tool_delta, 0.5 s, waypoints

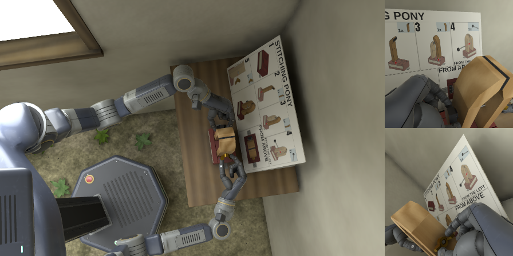R 118 1224 107, -35 2 93, 92 -16 35, 10, tips 15 29 124, 15 65 125, 7 43 74, -10 41 66, -21 39 59. L 100 1217 221, 8 76 -64, -99 0 -13, 17, tips 15 -24 124, 15 -67 125, 6 -45 63, -10 -43 56, -22 -42 51. Base. Camera 2169, 0 98 18, 100 0 0

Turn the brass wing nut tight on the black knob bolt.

R499500500500523609499t501500500i499499501m500500499r500500499l500500500 L500500500500500500485t500481495i504519494m500500500r500500500l501501501 B500500500
